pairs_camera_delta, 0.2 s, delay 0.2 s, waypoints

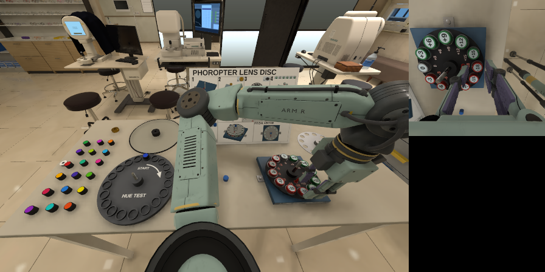R 292 137 377, 0 73 69, 1 69 -73, 35. Base. Camera 433, 0 -72 -69

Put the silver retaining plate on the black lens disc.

position x=+90 y=-77 z=+51 rotation rx=+0.1 ry=-27.1 rz=-25.9 | base forward=+0 left=+0 turn_left=+0.0
